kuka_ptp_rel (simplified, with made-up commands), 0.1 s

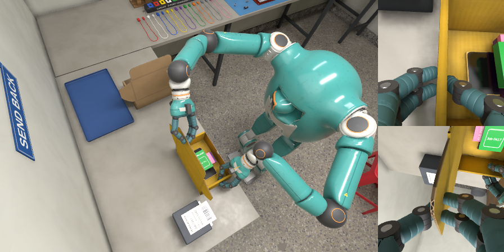R joints 107 51 -57 70 110 -69 -142, 640 -32 267, 23 66 -71, -96 2 -29, 0, tips 0 -8 145, 12 9 147, -12 5 145. L joints 77 53 -55 120 -137 90 -14, 540 125 47, 58 -2 -82, -2 -100 1, 4, tips 0 11 145, 12 -10 146, -12 -10 146. Torso joints 434. Base. Camera 817 239 956, -27 -40 -88, -87 49 5

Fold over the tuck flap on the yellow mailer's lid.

R: PTP_REL {A1 2.44, A2 1.03, A3 -4.57, A4 0.11, A5 3.50, A6 2.08, A7 -1.04}
L: PTP_REL {A1 0.12, A2 0.07, A3 0.10, A4 0.10, A5 0.08, A6 0.10, A7 0.01}
L: GRIP(0.0)
